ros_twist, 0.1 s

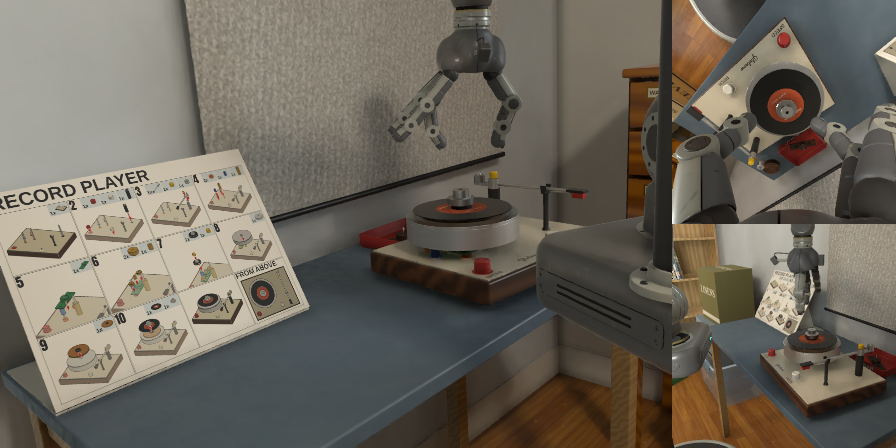R 490 61 254, 3 5 -100, 34 94 6, 74, tips 0 -50 176, 30 120 161, 0 48 178, -30 125 157. Base. Camera -485 604 390, 93 -28 -24, -31 -95 -9

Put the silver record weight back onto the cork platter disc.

twist: {linear: {x: -0.108, y: -0.014, z: 0.088}, angular: {x: 0.00, y: 0.00, z: 0.00}}
gripper: {position: 0.075}
thumb: {thumb_x: 0.000, thumb_y: 0.000, thumb_z: 0.000}
index: {index_x: 0.000, index_y: 0.000, index_z: 0.000}
middle: {middle_x: 0.000, middle_y: 0.000, middle_z: 0.000}
ring: {ring_x: 0.000, ring_y: 0.000, ring_z: 0.000}
cmd_vel: {linear: {x: 0.000, y: 0.000}, angular: {z: 0.00}}
